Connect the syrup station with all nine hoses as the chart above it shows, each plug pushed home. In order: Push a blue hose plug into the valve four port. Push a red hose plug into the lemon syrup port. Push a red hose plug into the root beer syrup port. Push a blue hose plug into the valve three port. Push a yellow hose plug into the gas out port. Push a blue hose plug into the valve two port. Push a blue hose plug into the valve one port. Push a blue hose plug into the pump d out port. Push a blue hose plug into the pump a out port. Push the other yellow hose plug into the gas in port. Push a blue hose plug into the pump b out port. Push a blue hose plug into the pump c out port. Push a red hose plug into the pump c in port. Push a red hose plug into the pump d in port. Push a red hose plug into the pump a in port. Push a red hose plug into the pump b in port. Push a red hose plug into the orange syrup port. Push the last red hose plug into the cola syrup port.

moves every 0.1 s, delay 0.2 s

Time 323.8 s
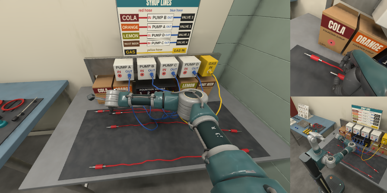C541 R455625361474597498494500600016t517525607i517569608m507544574r490540566l479539560e550569317 E494541

R514504502
R504501500
hold
hold
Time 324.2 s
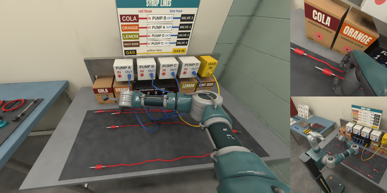C541 R463627363474596498494500600016t517525607i517569608m507544574r490540566l479539560e557569316 E494541

hold
R490512503507497500500
R482523506513494500500
R483531504511495500500
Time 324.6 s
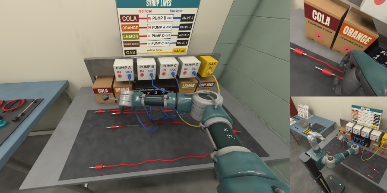C541 R462627363474596499494499600016t517525607i517569608m507544574r490540566l479539560e556570316 E494541

R491529501506497501500e492517497
R497519500503499501500
R499507499
hold
